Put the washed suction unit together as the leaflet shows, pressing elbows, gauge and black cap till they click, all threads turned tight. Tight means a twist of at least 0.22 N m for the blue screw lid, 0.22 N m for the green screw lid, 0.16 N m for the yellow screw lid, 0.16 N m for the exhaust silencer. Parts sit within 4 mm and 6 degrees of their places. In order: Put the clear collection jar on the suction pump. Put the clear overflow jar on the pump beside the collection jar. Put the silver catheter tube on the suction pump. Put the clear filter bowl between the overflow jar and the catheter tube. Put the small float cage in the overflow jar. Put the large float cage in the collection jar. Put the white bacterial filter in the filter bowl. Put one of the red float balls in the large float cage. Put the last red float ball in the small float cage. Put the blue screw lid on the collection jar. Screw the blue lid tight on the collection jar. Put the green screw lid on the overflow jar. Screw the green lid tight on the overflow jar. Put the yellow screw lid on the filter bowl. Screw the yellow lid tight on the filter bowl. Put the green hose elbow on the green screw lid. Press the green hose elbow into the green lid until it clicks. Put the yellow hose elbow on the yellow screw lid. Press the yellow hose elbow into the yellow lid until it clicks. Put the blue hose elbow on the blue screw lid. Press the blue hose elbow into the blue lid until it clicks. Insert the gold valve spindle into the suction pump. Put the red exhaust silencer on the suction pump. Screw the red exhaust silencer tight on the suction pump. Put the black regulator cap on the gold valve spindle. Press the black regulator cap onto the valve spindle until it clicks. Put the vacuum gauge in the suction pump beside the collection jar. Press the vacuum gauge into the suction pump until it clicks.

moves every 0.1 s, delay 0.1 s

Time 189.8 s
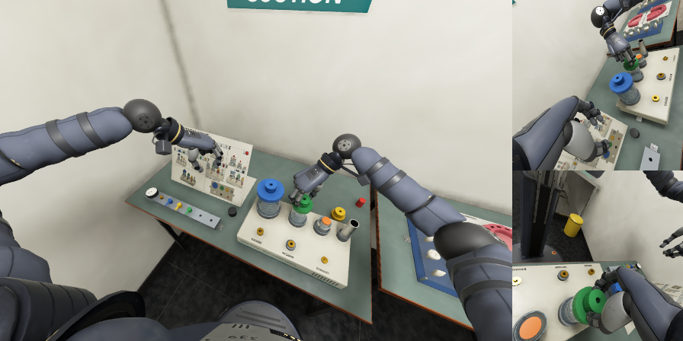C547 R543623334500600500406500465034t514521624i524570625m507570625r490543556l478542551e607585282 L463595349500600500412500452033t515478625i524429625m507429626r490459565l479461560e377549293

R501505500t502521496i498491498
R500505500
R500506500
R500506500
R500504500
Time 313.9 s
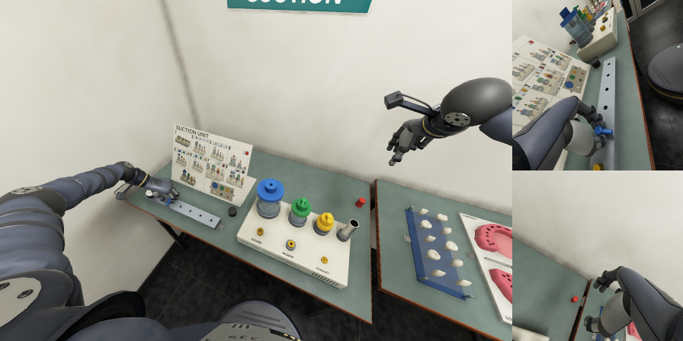C547 R599577343500600500552500585052t515513624i524580626m507580625r490540566l479539560e633534254 L402664363500600500400500491013t515468625i524442626m506439625r490459566l478461560e386575298

L500494500
L500487500t500496499i500503499r500500497
L500483499t500495499l500499498
L503482499r500499498
L511478499r500499498
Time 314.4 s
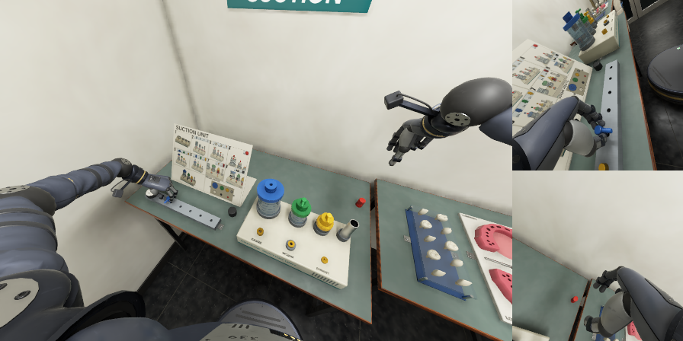C547 R599577343500600500552500585052t515513624i524580626m507580625r490540566l479539560e633534254 L402659362500600500400500491011t515466624i524441625m506439625r490459562l479460556e384572297

L521474498l500499499e489481491
L533471496e490480493
L542471494
L546472493
L547473493
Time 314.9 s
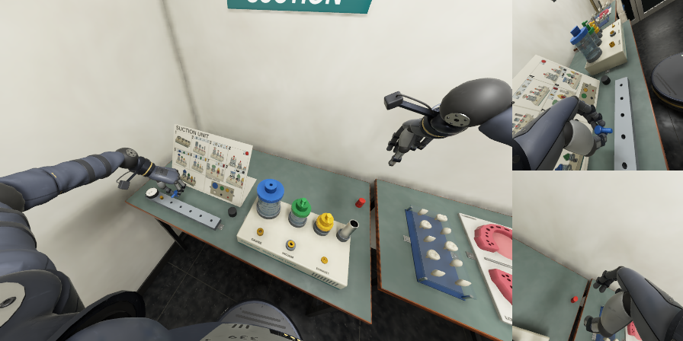C547 R599578343500600500552500585052t515513624i524580626m507580625r490540566l479539560e633534254 L418645360500600500400500491011t515466624i524441625m506439625r490458560l479459555e379564293

L548474494
L549475494
L549476494e504492508
L549476494e506491511
L549476494
